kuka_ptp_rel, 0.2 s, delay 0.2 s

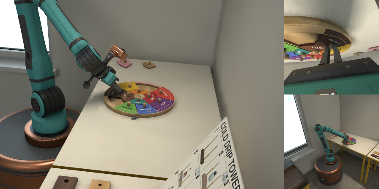R joints 16 -20 141 47 62 -108, 442 40 37, 26 60 -76, -92 39 0, 13. Base. Camera 1132 -1115 687, -39 80 -45, 88 46 6

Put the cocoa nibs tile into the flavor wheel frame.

PTP_REL {A1 -0.14, A2 0.04, A3 0.01, A4 -0.06, A5 -0.07, A6 0.23}
GRIP(33.6)
